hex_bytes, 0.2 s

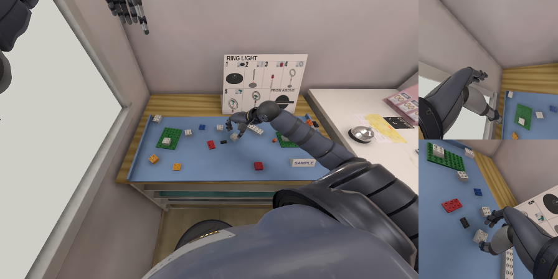R 122 519 434, 0 100 0, -63 0 77, 43, tips 15 17 125, 24 76 125, 7 75 125, -10 40 66, -21 39 60. L -198 117 493, 0 100 0, 56 0 -83, 96, tips 15 12 123, 21 -106 124, 4 -106 125, -13 -107 122, -28 -104 102. Head -24 53. Camera 1429, 0 80 60, 100 0 0

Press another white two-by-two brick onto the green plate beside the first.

7E97DF8BF8008008008CC800800800800800800800800800800800800800800800800800800800800800000800800800800800800800800800800800800800800800800800
